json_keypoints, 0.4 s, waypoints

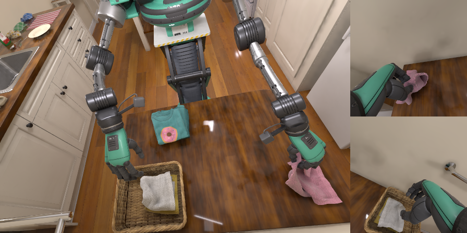R 672 -185 1069, 9 16 -98, 99 -6 8, 41, tips 15 19 124, 21 75 126, 4 75 125, -13 75 122, -28 77 110. L 688 301 941, 0 1 -100, -83 -55 -1, 0, tips 17 -43 122, 19 -58 126, 3 -58 126, -13 -50 122, -28 -52 109. Base. Camera 853 16 1556, -56 -13 -82, 7 98 -20
{"right": {"points": [661.0, -204.5, 1187.2, 642.0, -183.0, 1066.7, 702.5, -186.7, 1071.9], "thumb": [15.4, 18.8, 124.4], "index": [21.2, 74.6, 125.5], "middle": [4.3, 74.6, 125.4], "ring": [-12.6, 74.9, 121.7], "little": [-27.8, 77.0, 109.5]}, "left": {"points": [687.6, 300.0, 1060.9, 679.7, 295.2, 940.9, 696.3, 306.3, 941.0], "thumb": [16.5, -43.4, 122.0], "index": [19.5, -58.2, 125.9], "middle": [3.0, -58.2, 126.1], "ring": [-12.7, -50.1, 122.1], "little": [-28.0, -52.4, 109.3]}, "base": [0.0, 0.0, 0.000]}

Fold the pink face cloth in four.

{"right": {"points": [627.5, -204.5, 1176.4, 613.6, -164.1, 1060.2, 673.5, -170.3, 1066.7], "thumb": [14.8, 19.1, 124.6], "index": [21.2, 74.3, 125.6], "middle": [4.3, 74.8, 125.4], "ring": [-12.6, 75.9, 121.7], "little": [-27.7, 76.9, 109.5]}, "left": {"points": [676.5, 292.9, 1093.6, 668.1, 287.4, 973.7, 684.9, 298.3, 973.6], "thumb": [20.1, -71.7, 106.7], "index": [19.7, -35.3, 115.9], "middle": [5.1, -45.5, 120.0], "ring": [-12.7, -50.7, 122.0], "little": [-28.0, -53.0, 109.3]}}
